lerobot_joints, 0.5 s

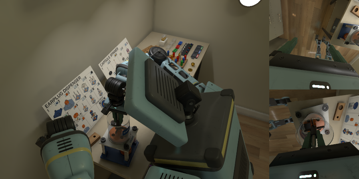R joints 136 24 -92 107 -71 91 -13, 425 -63 247, -1 -2 -100, 99 11 -1, 18. L joints 11 135 35 113 135 -84 41, 398 291 356, 0 -1 -100, 0 -100 1, 110. Torso joints 409. Base. Camera 41 583 1048, 33 -70 -63, -91 -43 1
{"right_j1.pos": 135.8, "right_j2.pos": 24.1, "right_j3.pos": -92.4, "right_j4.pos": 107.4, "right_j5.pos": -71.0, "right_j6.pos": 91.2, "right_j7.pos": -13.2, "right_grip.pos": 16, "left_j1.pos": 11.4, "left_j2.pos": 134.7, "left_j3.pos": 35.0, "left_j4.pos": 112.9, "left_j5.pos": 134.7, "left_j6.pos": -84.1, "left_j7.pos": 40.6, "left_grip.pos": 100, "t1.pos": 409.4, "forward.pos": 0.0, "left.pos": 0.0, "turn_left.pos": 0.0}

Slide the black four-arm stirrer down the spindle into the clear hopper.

{"right_j1.pos": 134.7, "right_j2.pos": 24.4, "right_j3.pos": -93.1, "right_j4.pos": 108.6, "right_j5.pos": -72.8, "right_j6.pos": 89.9, "right_j7.pos": -12.5, "right_grip.pos": 8, "left_j1.pos": 11.4, "left_j2.pos": 134.7, "left_j3.pos": 35.0, "left_j4.pos": 112.9, "left_j5.pos": 134.7, "left_j6.pos": -84.1, "left_j7.pos": 40.6, "left_grip.pos": 100, "t1.pos": 409.4, "forward.pos": 0.1, "left.pos": 0.2, "turn_left.pos": 0.0}
